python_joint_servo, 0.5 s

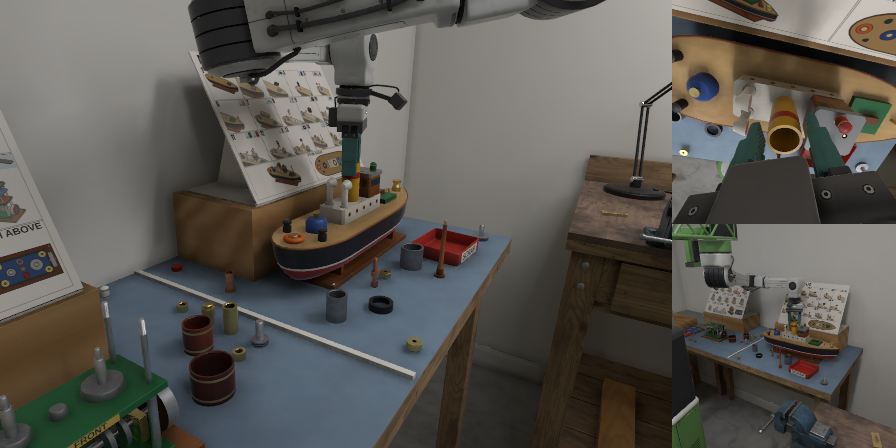R joints -13 78 92 108 -78 -92 -105, 630 -282 199, 0 0 -100, 16 -99 0, 48. Torso joints 559. Base. Camera 389 567 376, 29 -90 -32, -95 -31 3
arm.servo_j([-0.218, 1.357, 1.606, 1.894, -1.359, -1.606, -1.837])
arm.gripper.move(0.048)
torso.move(0.559)
base.move(0.000, 0.000, 0.000)

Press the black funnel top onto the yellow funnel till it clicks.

arm.servo_j([-0.322, 1.407, 1.570, 2.084, -1.429, -1.651, -1.877])
arm.gripper.move(0.062)
torso.move(0.558)
